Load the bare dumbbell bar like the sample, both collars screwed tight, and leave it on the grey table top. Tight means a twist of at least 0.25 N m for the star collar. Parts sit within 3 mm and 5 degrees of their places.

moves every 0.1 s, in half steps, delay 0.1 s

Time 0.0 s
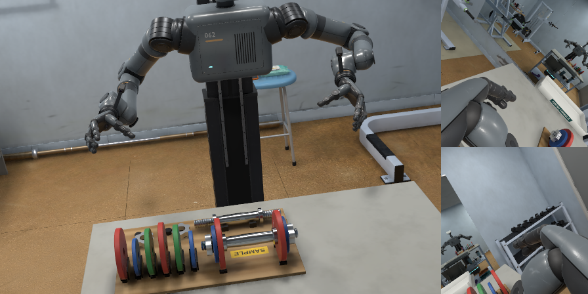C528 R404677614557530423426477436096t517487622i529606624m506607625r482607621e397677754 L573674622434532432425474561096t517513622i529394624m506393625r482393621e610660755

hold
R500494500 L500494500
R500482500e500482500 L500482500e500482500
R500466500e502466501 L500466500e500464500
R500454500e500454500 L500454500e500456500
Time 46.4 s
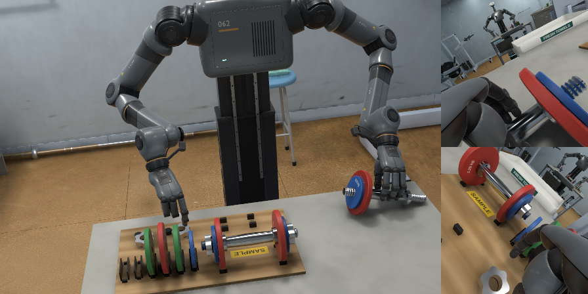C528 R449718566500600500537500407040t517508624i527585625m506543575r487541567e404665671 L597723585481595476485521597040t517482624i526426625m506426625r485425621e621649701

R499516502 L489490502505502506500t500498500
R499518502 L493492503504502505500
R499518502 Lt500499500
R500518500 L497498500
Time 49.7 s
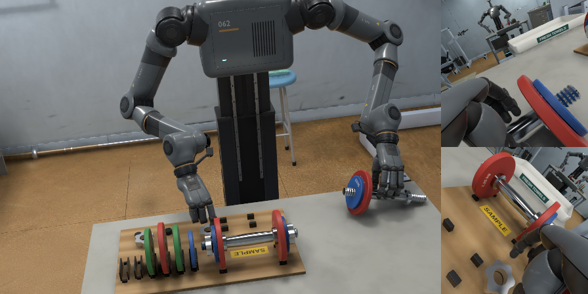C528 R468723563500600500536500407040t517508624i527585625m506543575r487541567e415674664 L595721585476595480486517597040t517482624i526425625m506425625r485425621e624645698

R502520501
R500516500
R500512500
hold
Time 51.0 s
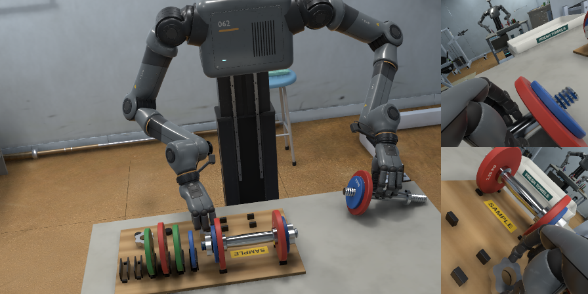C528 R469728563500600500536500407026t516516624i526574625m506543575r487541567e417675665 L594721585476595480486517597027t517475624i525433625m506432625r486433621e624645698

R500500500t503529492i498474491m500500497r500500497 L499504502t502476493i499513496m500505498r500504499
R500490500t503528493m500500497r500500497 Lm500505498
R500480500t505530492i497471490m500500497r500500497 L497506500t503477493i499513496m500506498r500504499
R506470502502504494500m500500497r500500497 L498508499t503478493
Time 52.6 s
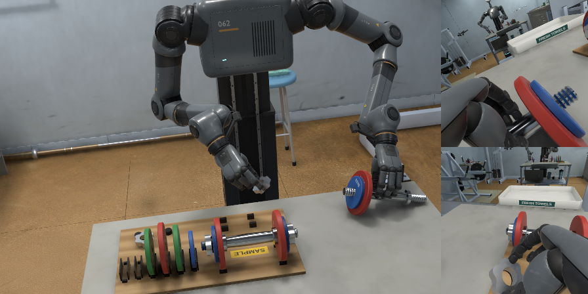C528 R511704577564576506504505400024t514518623i526572624m506545564r486542557e439681679 L594721585476595480486517597024t517473623i525434625m506432624r486434621e624646698

R610536504519512459500e511508466
R605534503518512461500e512506462
R600532504517510465500e518506461
R587528505516506470500e523506465
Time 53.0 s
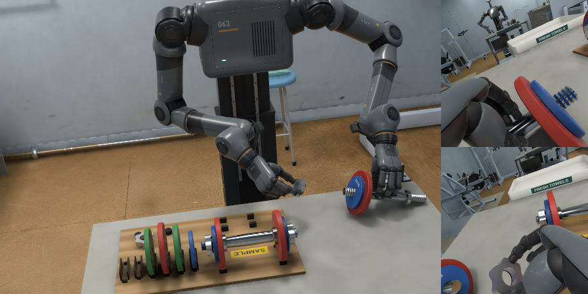C528 R535711578584554508498518402024t514518623i526572624m506545564r486542557e442683672 L594721585476595480486517597024t517473623i525434625m506432624r486434621e624646698

R575522504514504473500t508530492m500500499e532504476
R565518504512504476500e541502487
R557516503512504479500e543502494
R543512501509504484500e533502494
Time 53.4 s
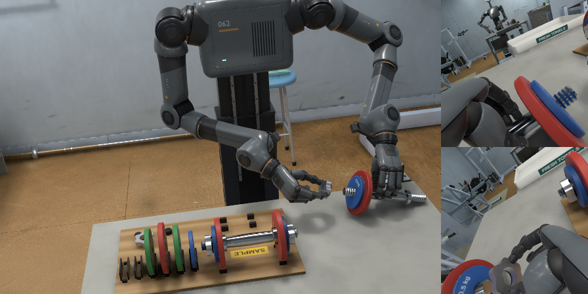C528 R552715580593534509499528404024t516518623i526572624m506545563r486542557e449684667 L594721585476595480486517597024t516473623i525434625m506432624r486434621e624646698

R529508501504502491500e522500496
R512504501502500497500
R503500500
hold
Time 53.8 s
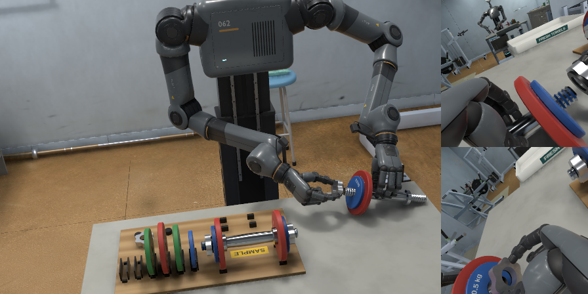C528 R559716581596526509500533405024t516518623i526572624m506545563r486542557e454684666 L594721585476595480486517597024t517473623i525434625m506432624r486434621e624646698

hold
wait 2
R498502496
hold
R500502497
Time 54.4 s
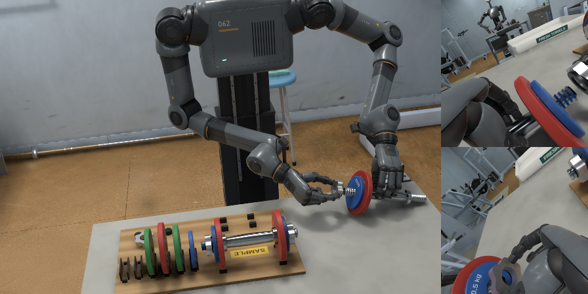C528 R559717580596526509500533406024t516518623i526572624m506545563r486542557e454684666 L594721585476595480486517597024t517473623i525434625m506432624r486434621e624646698

hold
hold
R504504501501504496500
R508508503500506493500
R510510502499506494500
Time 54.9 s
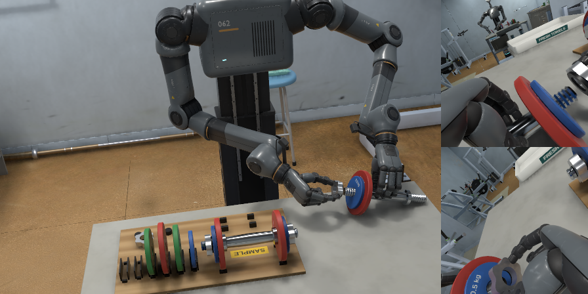C528 R560717580596525508500533406024t516518623i526572624m506545563r486542557e455684666 L594721585476595480486517597024t517473623i525434625m506432624r486434621e624646698

R513508502499504494500
R513506502504504498500
R512504501512504501500e517500504
R508502499525506503500e510500500
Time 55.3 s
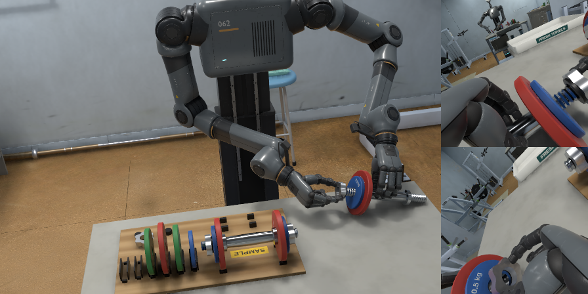C528 R562719581597522505497533406024t516518623i526572625m506545563r486542557e459684669 L594721585476595480486517597024t517473623i525434625m506432624r486434621e624646698

R507502500537510504500e507500493 Lt503485496
R507502500544512504500e505500489
R509502501547512503500e502500480 L499510502
R509500501548512505500e497500469
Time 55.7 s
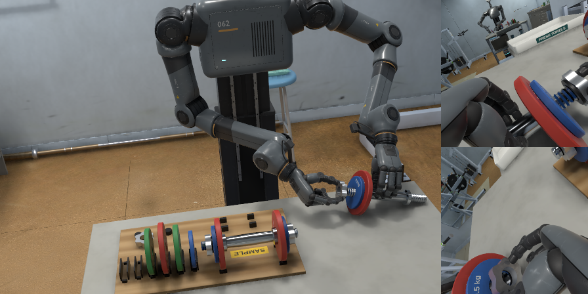C528 R563719582597522505491554417024t516518623i526572625m506545563r486542557e459684667 L594721585476595480486517597024t517473623i525434625m506432624r486433621e624646698

R509500501547514506500e493500461
R509502501547512506500e493500454
R508502503550512506500e492498448
R508502503550512506500e493494441
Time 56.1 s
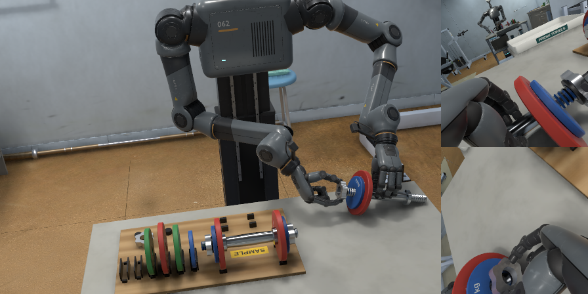C528 R563719582597524504483579441024t516518623i526572625m506545563r486542557e457684660 L594721585476595480486518597024t517473623i525433625m506432624r486433621e624646698

R509502501549512507500e492490438
R508502503547512506500e493488437
R508502503547512506500e505488447
R507502500549510507500e521490463
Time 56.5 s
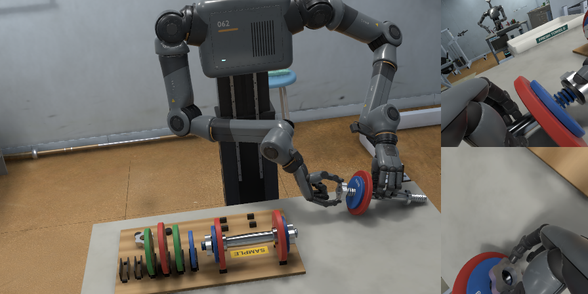C528 R563718582597525503476593473024t516518623i526572625m506545563r486542557e455682647 L594721585476595480486518597024t517473623i525433625m506432624r486433621e624646698

R507502500549510507500
R507502500549512507500
R507502500549512507500 L497510500
R506502499547510506500e524488470
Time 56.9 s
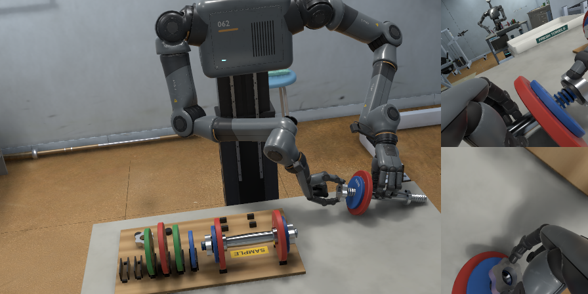C528 R563718582596528504472596509024t516518623i526572625m506545563r486542557e460681642 L594721585476595479486518597024t517473623i525433625m506432624r486433621e624646698

R506504499541510504500e507486459
R503504500528506505500
R498502499517504504500
R496502499
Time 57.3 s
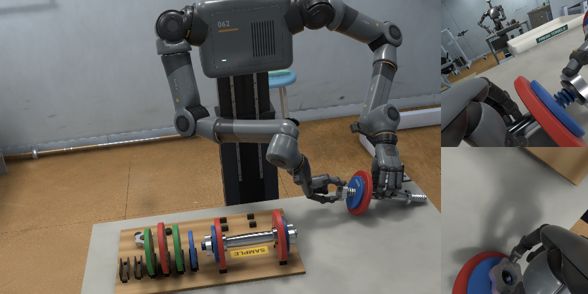C528 R563717582596529505472589536024t516518623i526572625m506545563r486542557e462678636 L594721585476595480486518597024t517473623i525433625m506432624r486433621e624646698

hold
L497508500
hold
R496502499
hold
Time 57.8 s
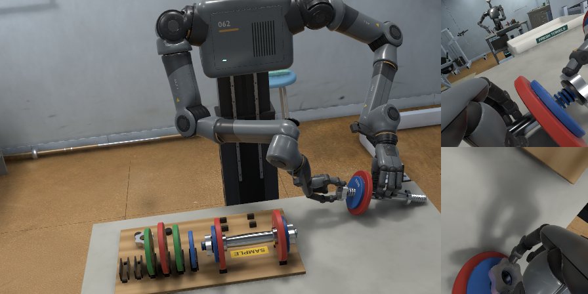C528 R563717582596529505471587539024t516518623i526572625m506545563r486542557e463678636 L594721585476595480486517597024t517473623i525433625m506432624r486433621e624646698

R497504498t505523495i498477493
Rt501508499i499492498
R497502498t500499500i500501500
R497500498502498501500i500502500
Rt500499500i500502500
R500498497t501499500i500502500
R502496497t501495500i501505500m500500502r500499501
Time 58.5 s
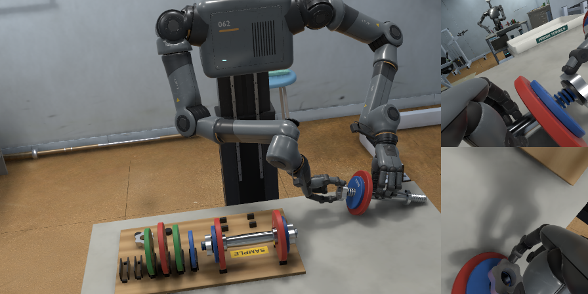C528 R563717582595529506471587540029t515515623i526575625m506545563r486542557e463678635 L594721585476595480486517597024t517473623i525434625m506432624r486433621e624646698

R503494495501498498500t501491500i501510500m500500506r500499505
R505492496t500487500i501515500r500498506
R503492495500498497500t500490500m500500506r500499506
R503492495m500500505r500499505
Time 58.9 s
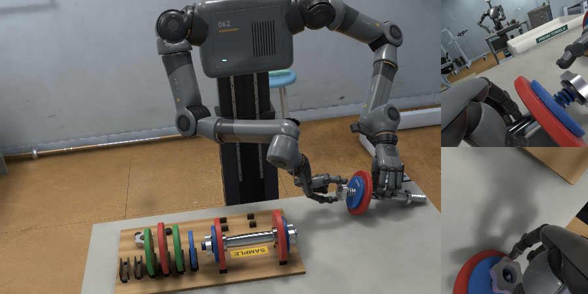C528 R563716582596529507471587540042t516506624i527585625m506544568r487541561e463678635 L594721585476595480486517597024t517473623i525434625m506432624r486433621e624646698

R505492493m500499505
R506492495501498498500t501500500r500500502
R505492496m500500502
R503492500498498499500
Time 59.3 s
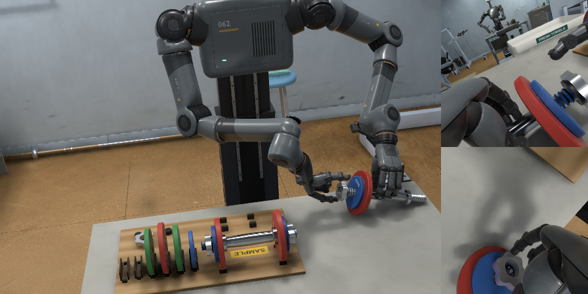C528 R564714581596528508472588539051t516500624i528591625m506543574r487540566e464677634 L594721585476595480486517597024t517473623i525433625m506432624r486433621e624646698

R501488516485494497500 Lt501485496
R502484536472492495500
R504476542466490496500
R508470537463490496500
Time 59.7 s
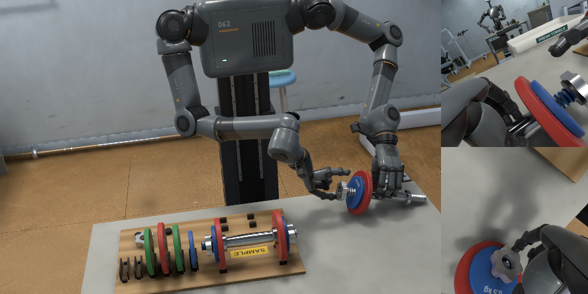C528 R565712584596527509472592529052t517501624i528594624m506544575r487540566e461679637 L594721585476595480486517598024t517473623i525434625m506432624r486434621e624646698

R508470523463490496500i500496501e474506513
R508472513465490495500i500495501e477502506
R509474501465490495500i500494501e483500500
R509478491463490496500e486500495
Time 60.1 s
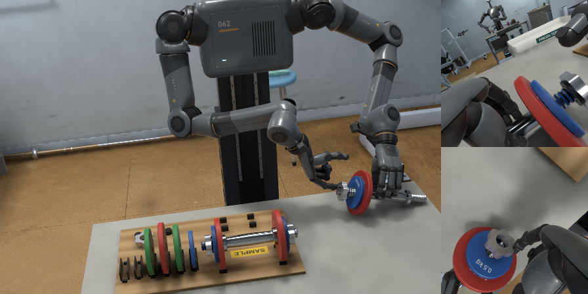C528 R566706591596527509473596501052t517501624i528594625m506544575r487540566e456680641 L594721585476595480486517597024t517473623i525433625m506432624r486433621e624646698

R507486480465492497500i500496500e487498491
R505494472468492497500i500499500
R503504465480494498500i500502500
R502512462i501505500
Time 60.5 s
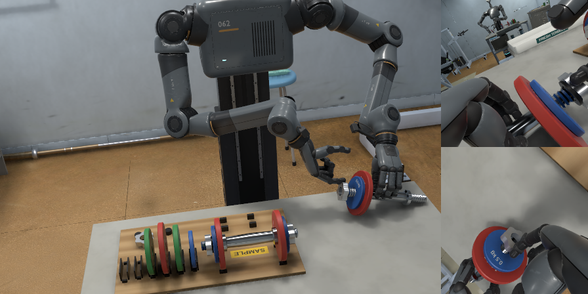C528 R568702588596527509476594475047t517501624i527585625m506544575r487540566e453680639 L594721585476595480486517597023t517472623i525433625m506432624r486433621e624646698

R498522464i501507500
R496528470i501508499
R494536481i501510499
R491540491i501510499
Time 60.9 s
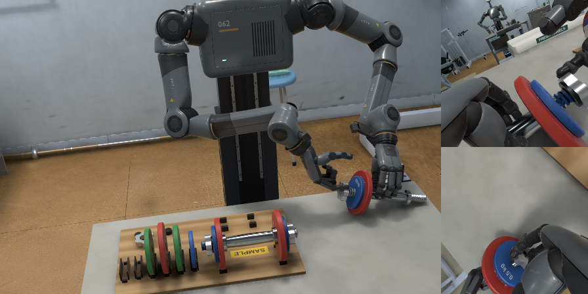C528 R568704581596526509478593471048t517501624i527585626m506544575r487540566e454679636 L594721585476595480486517597024t517472623i525433625m506432624r486433621e624646698

R490540503i501508499
R490538515
R491532523
R493524531
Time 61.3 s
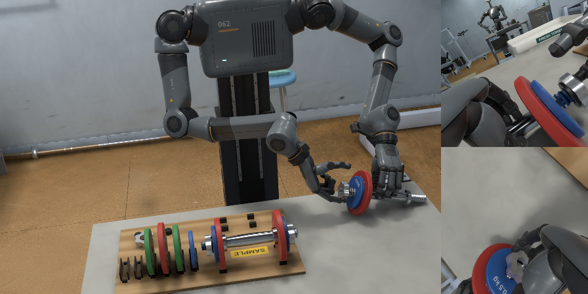C528 R567711581596526509477593471053t517501624i528596624m506544575r487540566e453680638 L594721585476595480486517597024t516473623i525433625m506432624r486433621e624646698

R495514535i500498500e487506522
R496504537i500496501e486506520
R499496533i500494501
R504486530i500493501
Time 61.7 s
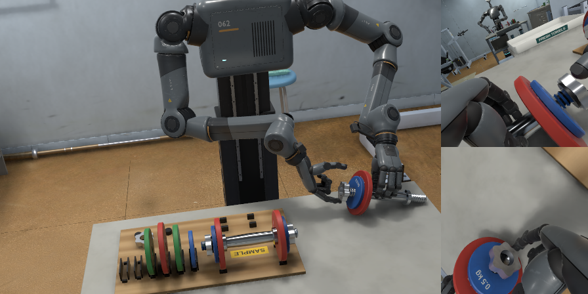C528 R565715588596527509477593472053t517501624i528598624m506544575r487540566e451681642 L594721585476595480486517597024t516473623i525433625m506432624r486433621e624646698

R507478525i499493501
R508472516i499493501
R509468504i500493501
R512468494
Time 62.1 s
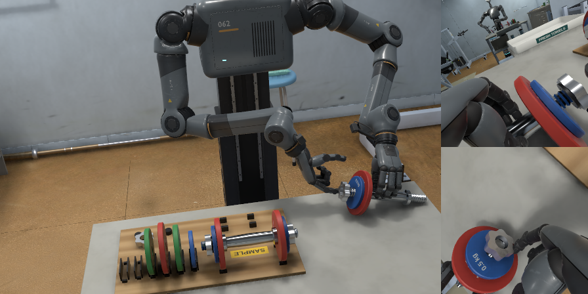C528 R566711594596527509477593472051t517501624i528594625m506544575r487540566e450682645 L594721585476595480486517597024t516473623i525433625m506432624r486433621e624646698

R513470482
R510476473 Lt503485496i499511497m500503500r500505498
R508482464
R506490460i500502500e511490471
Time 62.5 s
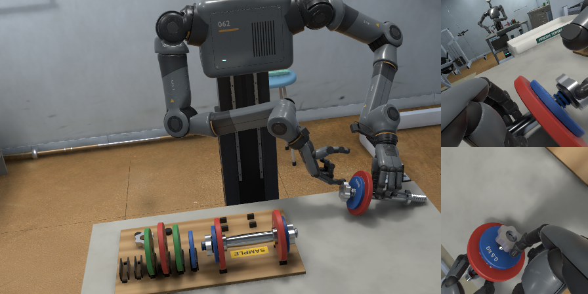C528 R569704592596526509477593472048t517501624i527586626m506544575r487540566e453681643 L594721585476595479486518597024t517472623i525433625m506432624r486433621e624646698

R504502459i501505499e507490473 Lt502485496i499510497r500503499
R502512460i501506499e506492477
R497522466i501508499e503494485
R495530472i501510499e500496490
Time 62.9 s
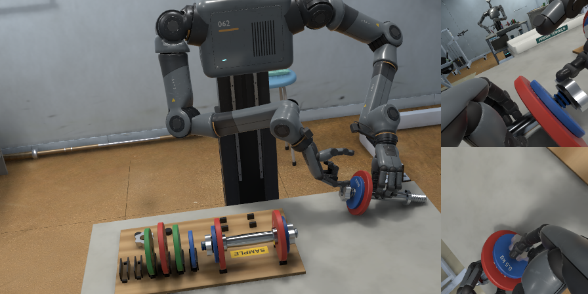C528 R570703584596526509477593472047t517501624i527584625m506544575r487540566e456679637 L594721585476595480486518597023t517473623i525433625m506432625r486433620e624646698

R493536483i501510499
R490540493i501510499
R491538506
R490536518
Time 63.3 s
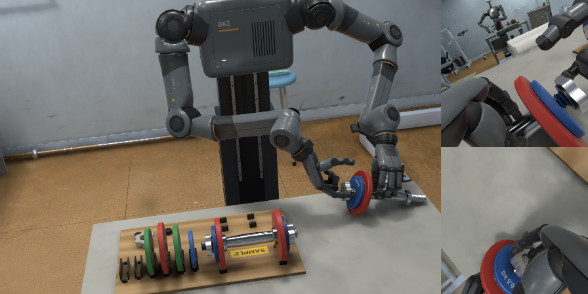C528 R569708580596526509477593471051t517501624i528593625m506544575r487540566e456679636 L594721585476595480486517597024t517473623i525434625m506432625r486433620e624646698

R490530525
R491522530i500499501
R495512535i500497501
R499502536i500495501
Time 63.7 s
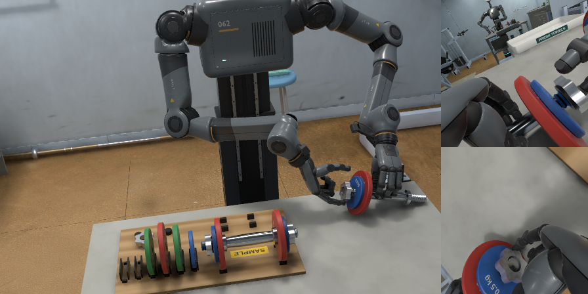C528 R567715585596527509477593472054t517501624i528598624m506544575r487540566e453680640 L594721585476595480486517597024t517473623i525434625m506432625r486433620e624646698

R502494536i500494501
R504484530i499493501
R507476522i499492501e495502507
R508470513i499492501
